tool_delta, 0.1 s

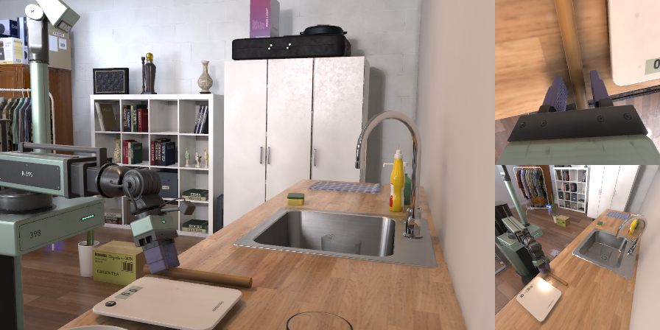R -174 318 922, 32 90 -30, -32 -19 -93, 41. Base. Camera 1252, 0 11 99, 100 -1 0

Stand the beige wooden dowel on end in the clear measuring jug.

R498499499
